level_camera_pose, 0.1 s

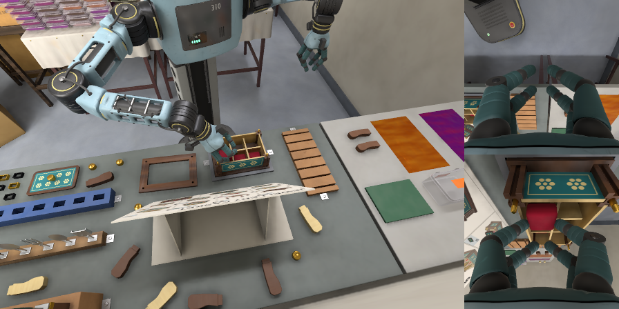R -12 598 430, 53 84 11, -19 -1 98, 35, tips 19 -25 131, 19 26 131, -19 12 127, -19 -12 127. L 302 511 784, -1 100 0, 98 1 18, 15, tips 19 16 131, 19 -16 131, -19 -16 131, -19 16 131. Base. Camera 691, 0 82 57, 100 1 0
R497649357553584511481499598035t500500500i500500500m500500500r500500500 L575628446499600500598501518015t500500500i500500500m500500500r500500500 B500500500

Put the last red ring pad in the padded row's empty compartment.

R497649358553584511481499598037t500498500i500502500m500502500r500498500 L576628446499600500598501518016t500499500r500499500
